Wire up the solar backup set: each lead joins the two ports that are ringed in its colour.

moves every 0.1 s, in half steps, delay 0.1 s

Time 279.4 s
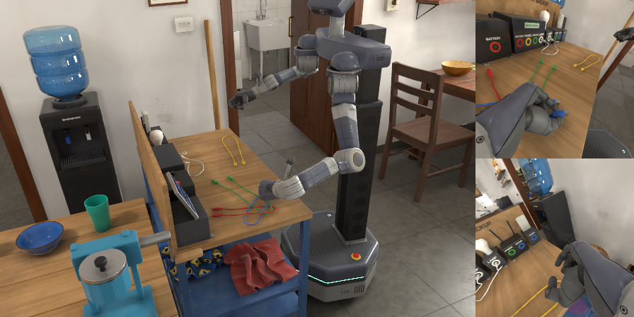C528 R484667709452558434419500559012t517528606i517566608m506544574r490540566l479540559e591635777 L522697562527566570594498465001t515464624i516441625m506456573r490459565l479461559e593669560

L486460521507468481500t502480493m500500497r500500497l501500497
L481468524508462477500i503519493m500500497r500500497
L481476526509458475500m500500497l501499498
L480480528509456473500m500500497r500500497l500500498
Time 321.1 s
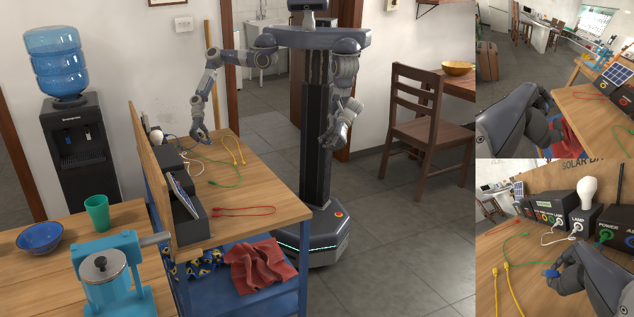C528 R449689664555566449429505430003t515533624i516560625m507544566r490540558l479540553e462611769 L572667589419557488485500599012t517472607i518433607m506457574r490460566l478460559e613683686

R486488515504556499500m500501498r499501499l500501499
R488490513502556501500
R488490513502556501500t501510497i502490497
R486488513504556499500r500501499
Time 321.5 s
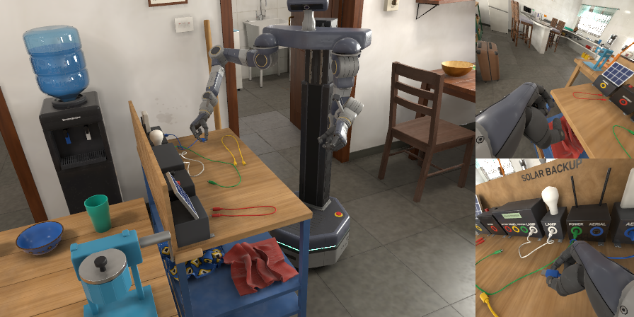C528 R445687667529567432406507466004t515533624i516560625m507545563r490541557l478541551e467613777 L572667589419557488485500599012t517472607i518433607m506457574r490460566l478460559e613683686

R486490513504556499500t501509498i502491498
R486490513502556499500t501511497i501489497r500501499
R484490512502556499500t501513496i501487495r500501499e507576481
R482492512504556501500t502515495i502485494e506586469
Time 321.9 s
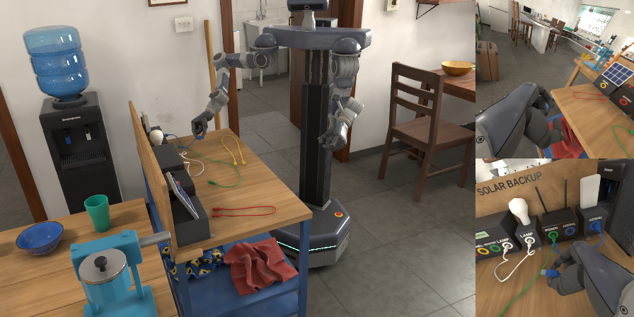C528 R440684669500568427401509508004t515534624i516560626m507545563r490542556l478542551e469623778 L572667589419557488485500599012t517472607i518433607m506457574r490460566l478460559e613683686

R479494511503556503500t502517495i503483494e502584453
R472496511503556503500t502518494i503482493e506586444
R468500512503556505500t502519493i503481493e515592436
R465502514502556507500e519586428
